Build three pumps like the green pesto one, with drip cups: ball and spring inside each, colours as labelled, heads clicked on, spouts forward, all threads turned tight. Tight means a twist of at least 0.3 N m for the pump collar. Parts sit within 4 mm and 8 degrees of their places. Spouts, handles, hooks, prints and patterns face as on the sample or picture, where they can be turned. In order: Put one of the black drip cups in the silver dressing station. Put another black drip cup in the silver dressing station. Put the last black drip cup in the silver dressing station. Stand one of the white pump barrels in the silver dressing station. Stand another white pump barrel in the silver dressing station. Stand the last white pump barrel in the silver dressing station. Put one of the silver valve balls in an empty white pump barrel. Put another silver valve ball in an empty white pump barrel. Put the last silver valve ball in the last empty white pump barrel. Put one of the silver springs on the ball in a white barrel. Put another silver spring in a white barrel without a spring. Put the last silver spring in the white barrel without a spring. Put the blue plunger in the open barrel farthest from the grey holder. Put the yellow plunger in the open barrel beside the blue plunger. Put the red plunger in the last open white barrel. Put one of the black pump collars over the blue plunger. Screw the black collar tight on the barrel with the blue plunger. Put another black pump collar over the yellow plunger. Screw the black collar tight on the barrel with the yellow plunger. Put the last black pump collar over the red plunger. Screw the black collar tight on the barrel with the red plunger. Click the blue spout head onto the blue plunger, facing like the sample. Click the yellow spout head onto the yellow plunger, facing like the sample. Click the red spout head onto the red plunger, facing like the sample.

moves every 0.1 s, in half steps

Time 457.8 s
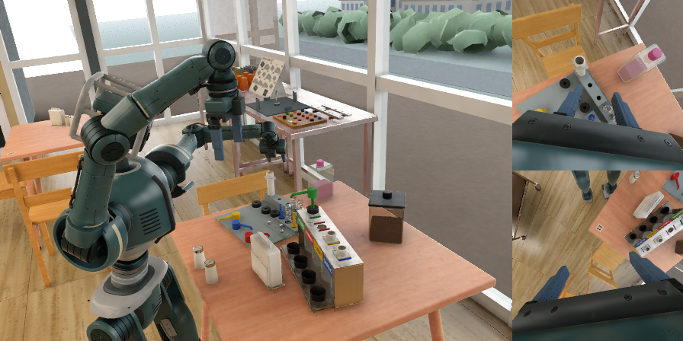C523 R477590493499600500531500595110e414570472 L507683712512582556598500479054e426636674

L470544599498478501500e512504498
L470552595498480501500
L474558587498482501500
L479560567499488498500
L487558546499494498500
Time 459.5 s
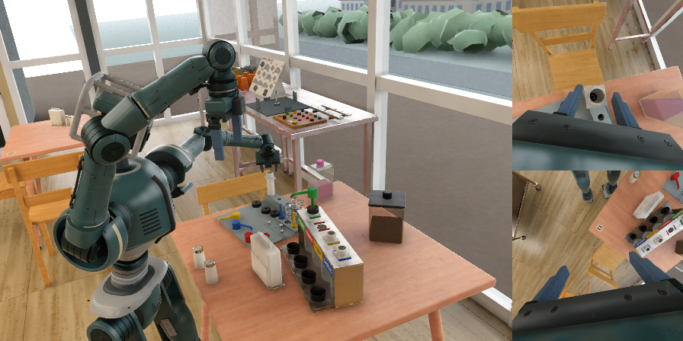C523 R477590493499600500531500595110e414570472 L498707739502583556600499497054e435638672

L501530498
L500522500
L500512500
L500508500
hold
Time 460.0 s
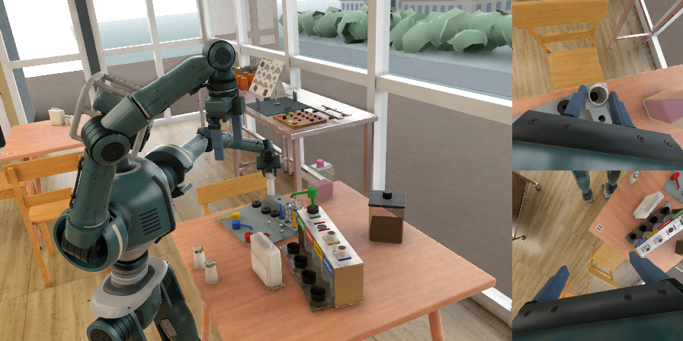C523 R477590493499600500531500595110e414570472 L498712739502583556600499498042e438639672

hold
hold
L500500500499500502490
hold
L500500500500500500500
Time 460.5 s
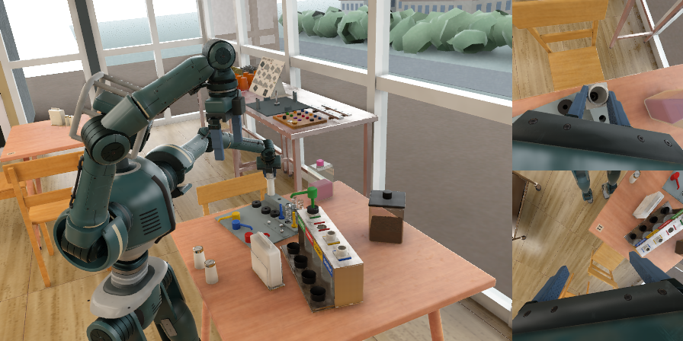C523 R477590493499600500531500595110e414570472 L498712739501583555600500498034e438639672

hold
hold
hold
L500482500
L500464500
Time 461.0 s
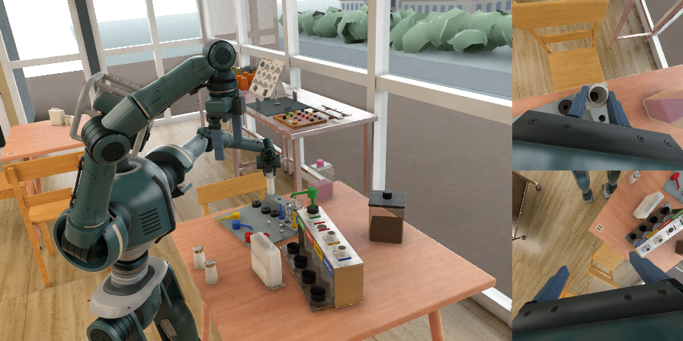C523 R477590493499600500531500595110e414570472 L498710739501583555600500498034e438639672

L500450500
L502442499
L512442498500502500500
L524442497500506500500
L542434485500514500500
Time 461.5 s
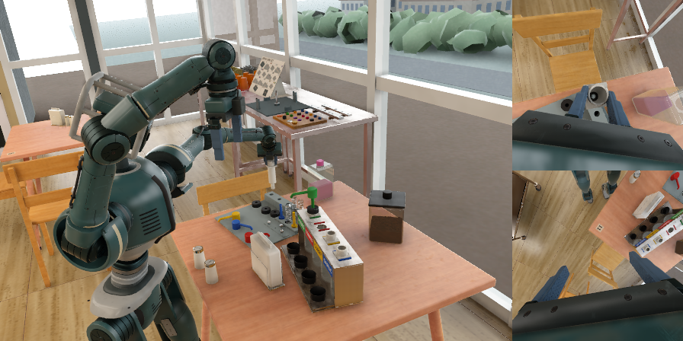C523 R477590493499600500531500595110e414570472 L502695738503583555600500495034e435638673

L555426469502524499500
L564426449502530499500
L564432437500534500500
L563442426500536500500
L561450419500534500500
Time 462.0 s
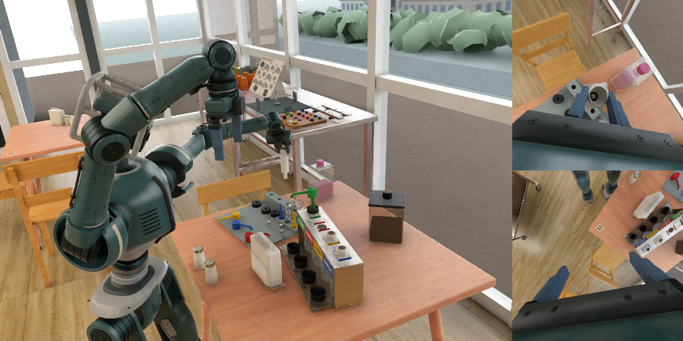C523 R477590493499600500531500595110e414570472 L518677723519583552594500466034e436637672

L559456413500534500500
L558460409500534500500
L555466406500534500500
L552468405500536500500
L550472403500536500500
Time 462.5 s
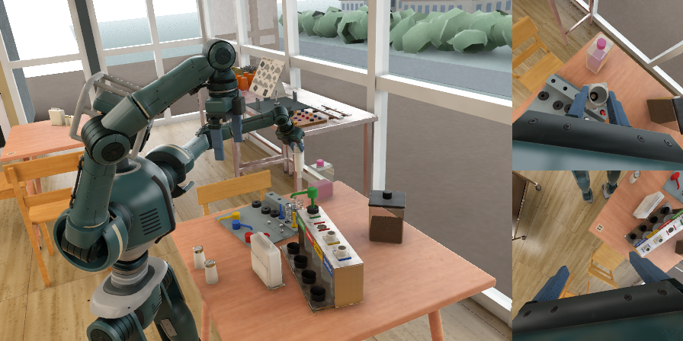C523 R477590493499600500531500595110e414570472 L533667698534583544579500438034e440637671

L549476399498534501500
L548478396498534501500
L545482394500536500500
L541484395499536498500
L539486394500534500500e531496484
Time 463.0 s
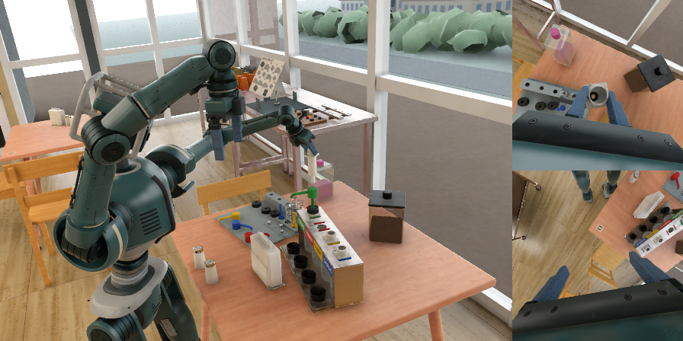C523 R477590493499600500531500595110e414570472 L545662671546583530555500416034e448638668

Re497494497 L536488393500534500500e535492483
L535492389498536501500
L529496391498536501500
L526498387500534500500
L520502387500534500500
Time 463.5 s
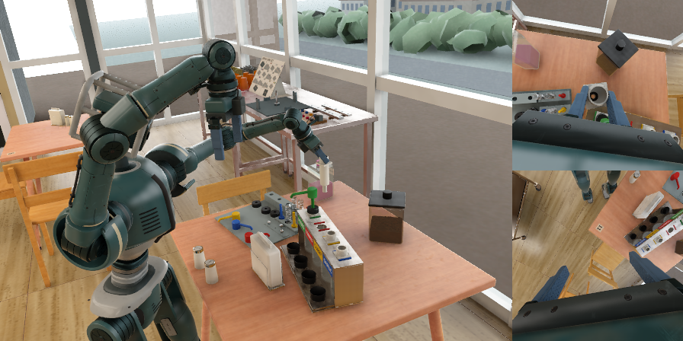C523 R477590493499600500531500595110e414569472 L553661641553584514526500403034e457637663

L516506387500536500500
Re500502500 L507512387498536501500e526498482
L497518388498534501500e522496483
L480524393500532500500
L466534402500530500500
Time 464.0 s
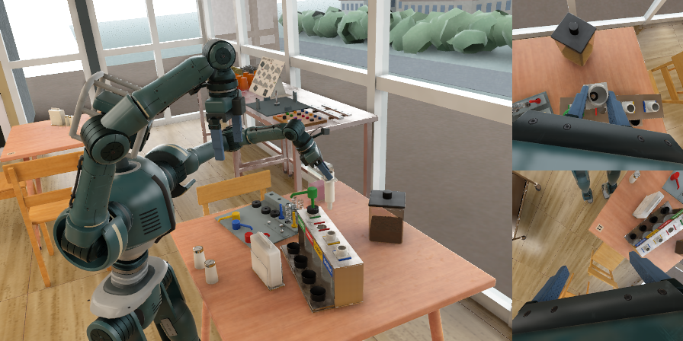C523 R477590493499600500531500595110e414570472 L552665612555584497495500400034e464637658

L456538425500522500500
L454534451498512501500
L464524478
L480514489
hold
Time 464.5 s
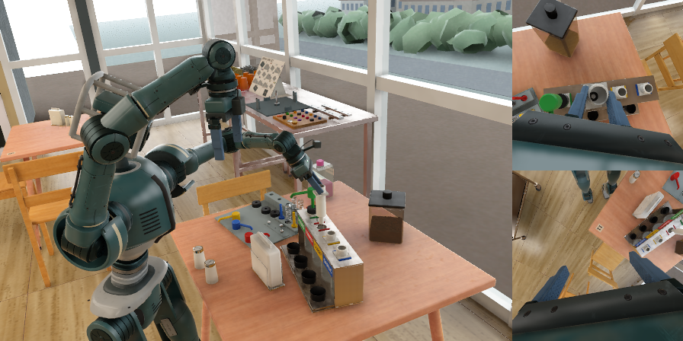C523 R477590493499600500531500595110e414570472 L543672602554584492487499401034e463639660

L498502501
hold
hold
hold
L502510501
L504524501501502498500
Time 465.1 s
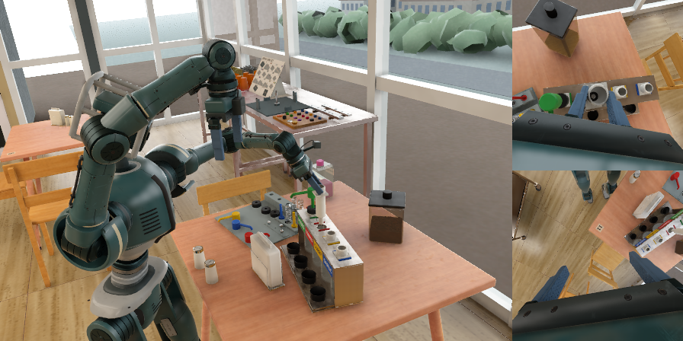C523 R477590493499600500531500595110e414570472 L543673602554584492487499401034e462639660

L502538501
L500544500500500500500
L500538500
L499530498
L499522498
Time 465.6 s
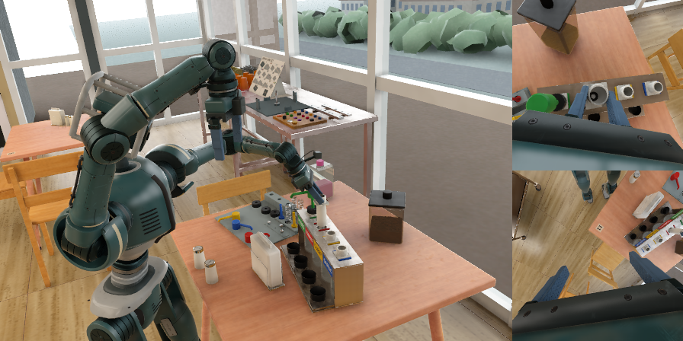C523 R477590493499600500531500595110e414570472 L544682603554584493487500401034e462641660

L500520500
L500512500
hold
hold
L500518500
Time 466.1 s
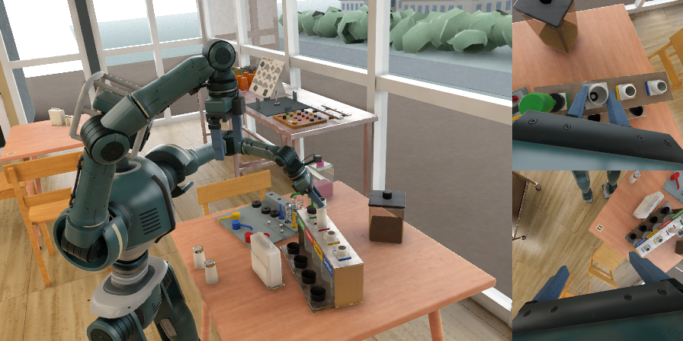C523 R477590493499600500531500595110e414570472 L544685603554584493487500401034e462641660

L500538500
L500560500
L500570500
L500566500
L500552500
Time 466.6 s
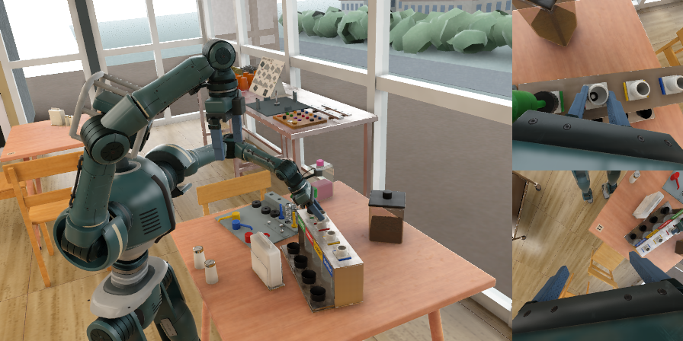C523 R477590493499600500531500595110e414570472 L544700603554584493487500401034e462645660

L499532498
L499518498
L500510500
L499506502
L499504502
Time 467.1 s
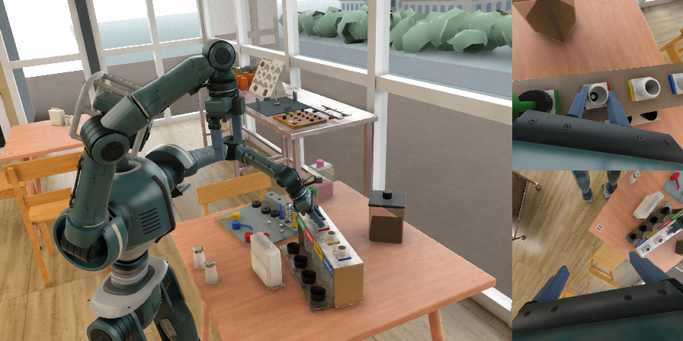C523 R477590493499600500531500595110e414570472 L544705603555584493487500401034e462646659

L500504500
hold
hold
hold
L500500500500500500513
hold
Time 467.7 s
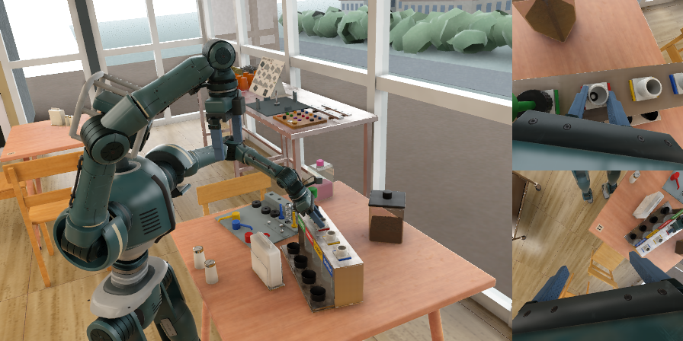C523 R477590493499600500531500595110e414570472 L544705603555584493487500401036e462646659

hold
hold
L500490500
L500476500
L498466499
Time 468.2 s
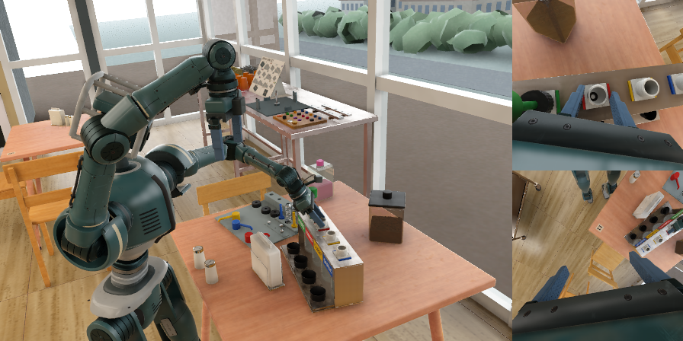C523 R477590493499600500531500595110e414570472 L544703603555584493487500401047e462646659

L493466496
L477470492501498502500
L452474485501492504500
L425480487500486508487
L405488504500480513500
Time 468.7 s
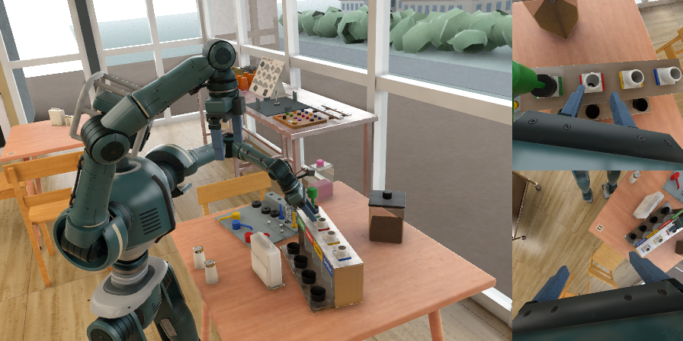C523 R477590493499600500531500595110e414570472 L534696600552585496492500400046e460643661

L401500530500476515500
L406514554500476515500
L420528573500476515500
L434538585498476515500
L446546590496476516500
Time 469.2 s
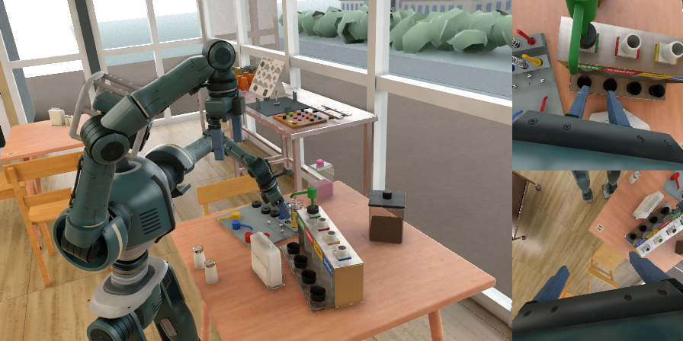C523 R477590493499600500531500595110e414570472 L511700614541591506514500401034e443639670

Re500502500 L457550591496476516500e435486520
L465554592498476515500
L475558591496476514500
L482564591496476514500
L489566589496476514500
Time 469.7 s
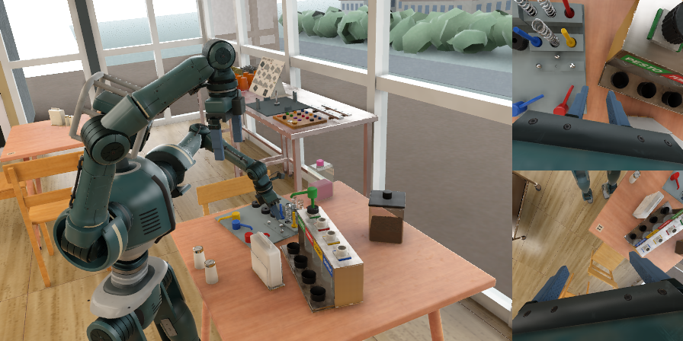C523 R477590493499600500531500595110e414570472 L503715639527596510535499406034e431635673

L500570582496476514500
L510576574493476512500
L517574562495480510500
L521564548496486507500
L521546529499492504500
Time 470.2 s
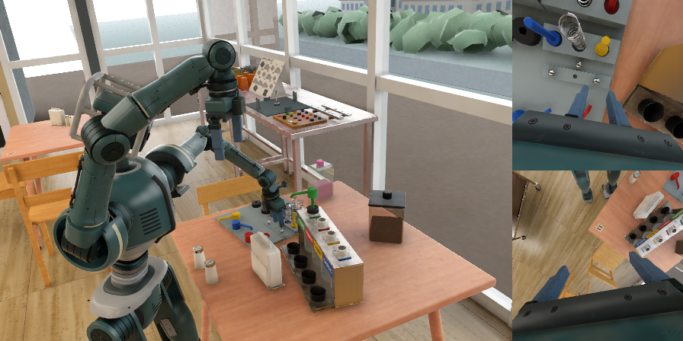C523 R477590493499600500531500595110e414570472 L505733657515598509552500415034e438638672

L515528514
L508512506500500500500
hold
hold
hold
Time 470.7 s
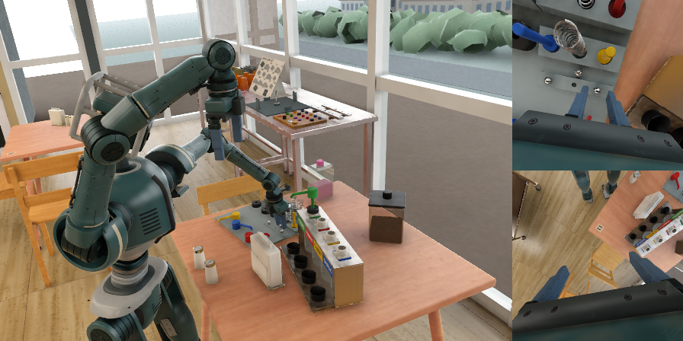C523 R477590493499600500531500595110e414570472 L508737659514599509553500415034e441640671

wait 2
L500510500
L499520498
L499526498
L500526500500498500488
L498520501
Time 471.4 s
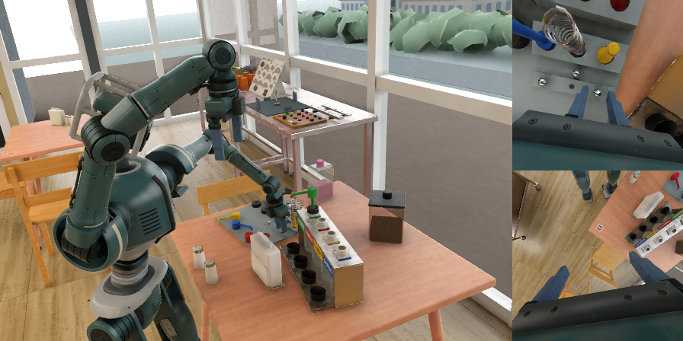C523 R477590493499600500531500595110e414570472 L507742659514599509554500416033e443641670

L500514500500500500500
L500510500
L500506500
L500502500
L502502499500500500492
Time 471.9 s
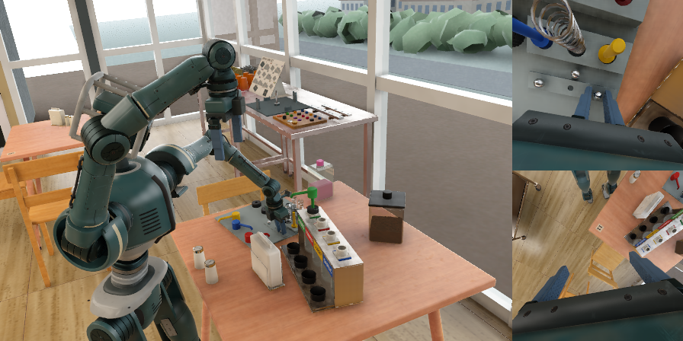C523 R477590493499600500531500595110e414570472 L507744659514599509554500416022e444642670

hold
hold
L500502500500500500497
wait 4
L500488500
L498474501
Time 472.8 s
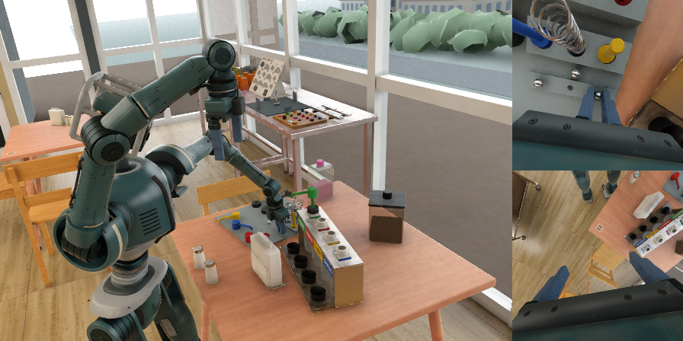C523 R477590493499600500531500595110e414570472 L507744659514599509554500416015e444642670

L488464493
L474458483
L463442467
L460426450
L468420435e461486510
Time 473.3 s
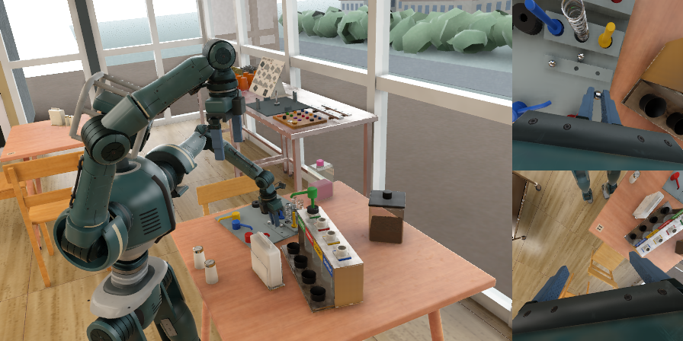C523 R477590493499600500531500595110e414570472 L500730652514599509554500416015e434636673

L479422425500500500500e476498505
L491428415
L502434411
L513440406
L521444406
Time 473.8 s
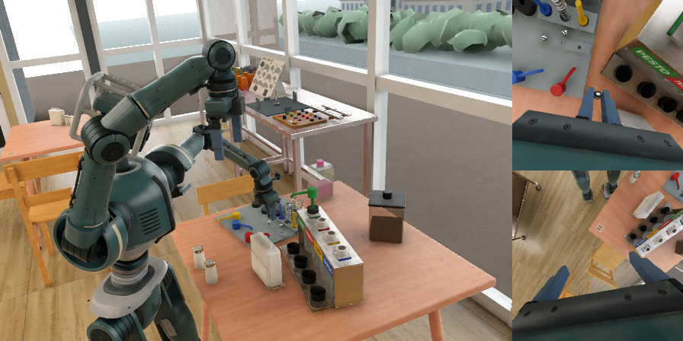C523 R477590493499600500531500595110e414570472 L499711630514599509554500416015e436637672

L529450403
L533454404
L539458402
L544460405
L548464404e595504435
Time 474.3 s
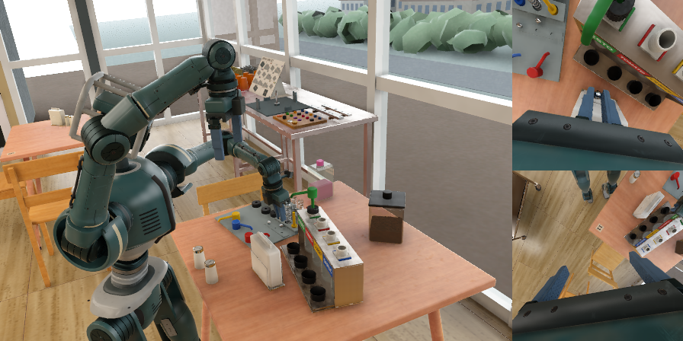C523 R477590493499600500531500595110e414570472 L508699604514599509554500416015e459642662

L552468405e589504429
L557472405e585502422
L557478407
L562480408
L567482411
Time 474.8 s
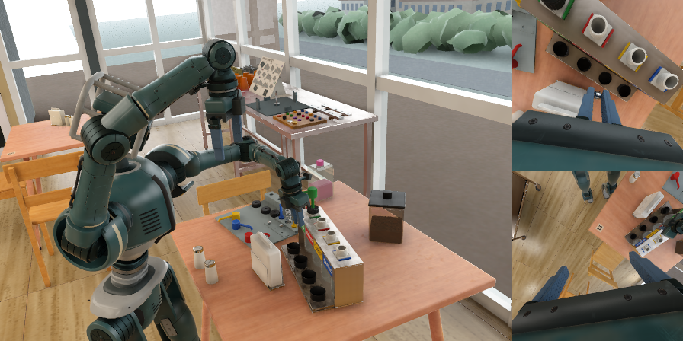C523 R477590493499600500531500595110e414570472 L523692579513599509554500416015e481643640

L571488411
L575494417
L581506421
L584516433
L578526453
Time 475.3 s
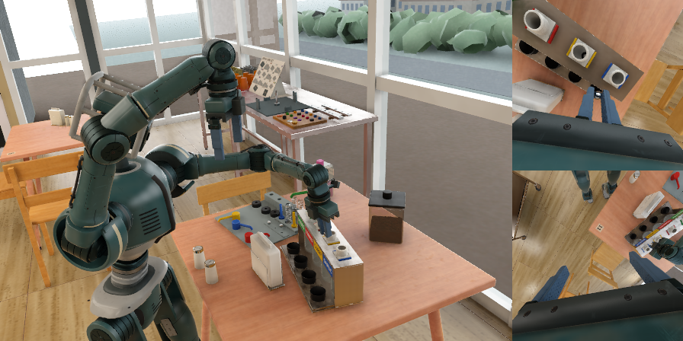C523 R477590493499600500531500595110e414570472 L543692558513599509554500416015e492643613

L566532476
L544528493
L523518501499502498500
L510510505
hold
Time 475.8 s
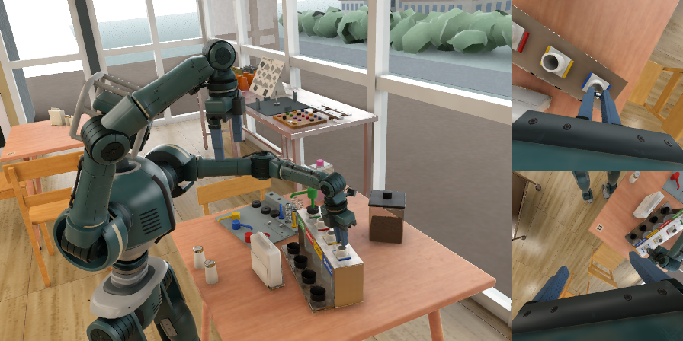C523 R477590493499600500531500595110e414570472 L553697555514599508553500415015e494645604

hold
hold
hold
L498506501500498500500
L498514501e501496502
L501516502500498500500e499502502
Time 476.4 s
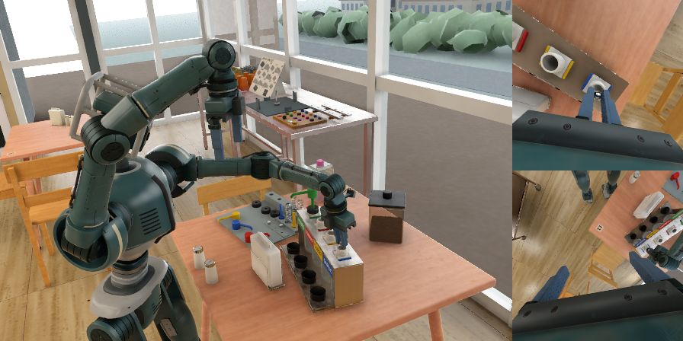C523 R477590493499600500531500595110e414570472 L553699555514599509554500416015e494645604

L501512502e500506500
L498510501e500504500
L499506498500500500512
hold
hold
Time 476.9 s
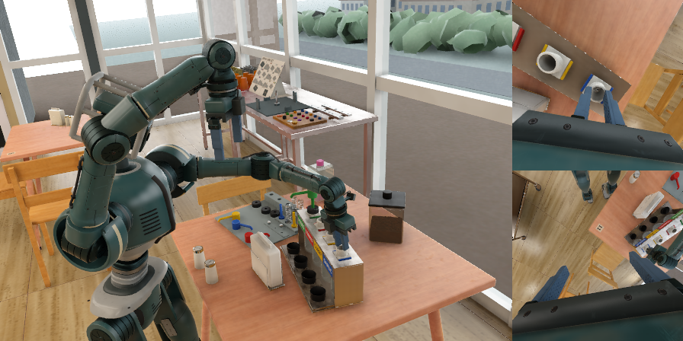C523 R477590493499600500531500595110e414570472 L553701555514599509555500416027e494646604

hold
hold
hold
L498490501
L494480500
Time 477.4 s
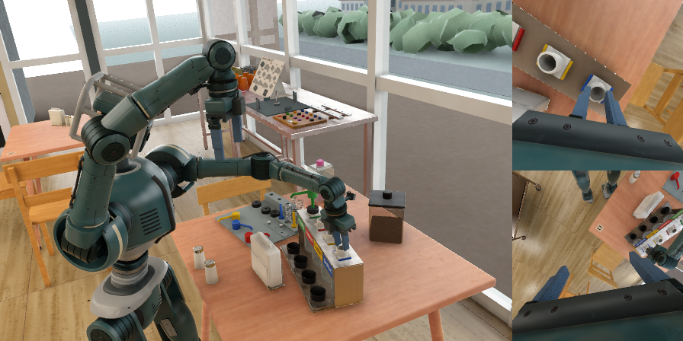C523 R477590493499600500531500595110e414570472 L553700555514599509554500416027e494645604

L478466503
L459458510500500500503
L439456533
L427464556
L424478573500500500500
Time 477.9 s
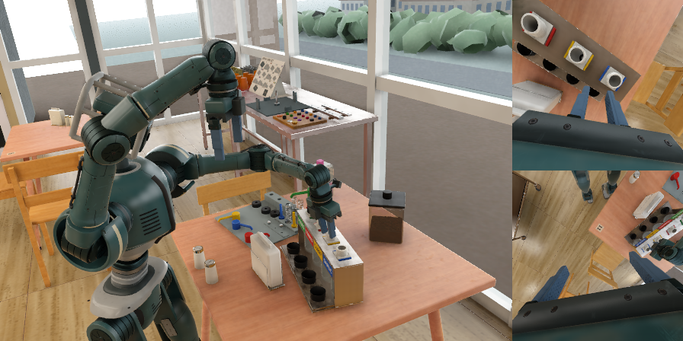C523 R477590493499600500531500595110e414570472 L541690561514599509554499416030e491642618

L426490581
L431500588
L434508591e446498596
L438514592e440492591
Re498500501 L441516593
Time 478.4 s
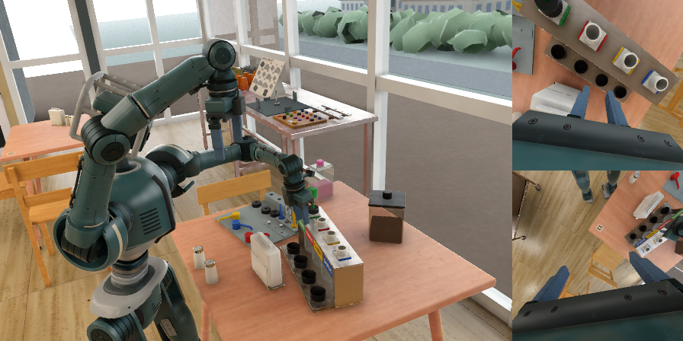C523 R477590493499600500531500595110e414570472 L523690584515599509554499416030e478642644

L445520594
L448524595
L449528595
L454528596
L458532594
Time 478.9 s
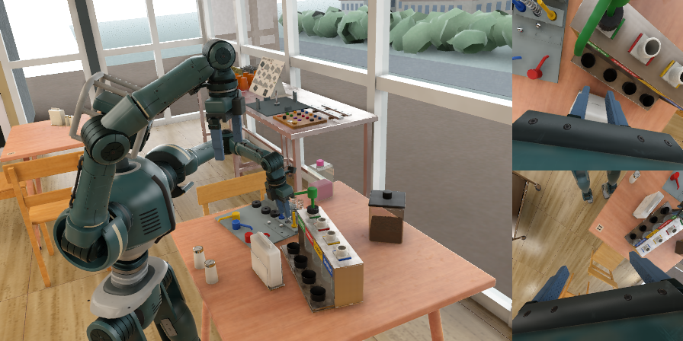C523 R477590493499600500531500595110e414570472 L509696609515599508554499416030e456641664

L460534596
L462538595
L467540596
L472544594
L477546595
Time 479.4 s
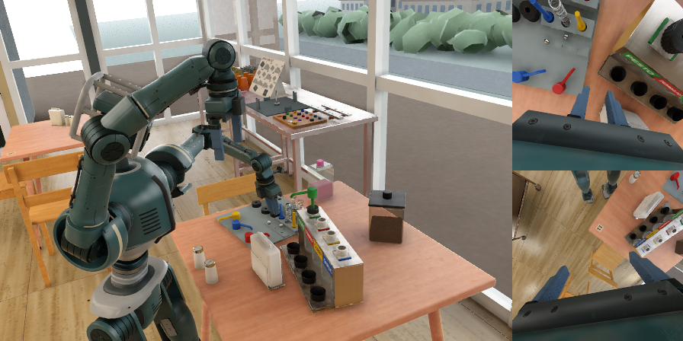C523 R477590493499600500531500595110e414570472 L500707634515599509554499416030e433636673

L483552595
L489556593500502500500
L498560590
L507564586
L522570579
